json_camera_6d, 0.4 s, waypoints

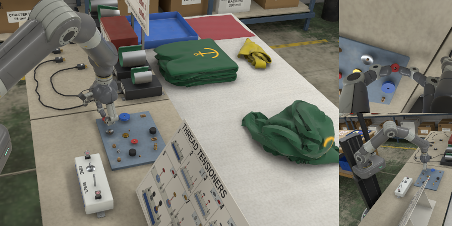R -246 21 1600, -7 79 61, -55 -54 64, 15, tips 0 -21 157, 30 117 163, 0 17 160, -30 117 164. Base. Camera 1872, 5 -81 -59
{"arm": {"position": [-0.246, 0.021, 1.600], "rotation": [-0.831, 0.295, -0.472, -0.553, -0.537, 0.637], "gripper": 0.015, "thumb": [0.000, -0.021, 0.157], "index": [0.030, 0.117, 0.163], "middle": [0.000, 0.017, 0.160], "ring": [-0.030, 0.117, 0.164]}, "base": [0.000, 0.000, 0.000]}

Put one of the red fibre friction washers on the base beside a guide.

{"arm": {"position": [-0.241, 0.032, 1.527], "rotation": [-0.749, 0.364, -0.553, -0.659, -0.493, 0.568], "gripper": 0.000, "thumb": [0.000, -0.017, 0.156], "index": [0.030, 0.112, 0.166], "middle": [0.000, 0.009, 0.157], "ring": [-0.030, 0.118, 0.163]}, "base": [0.000, 0.000, 0.000]}
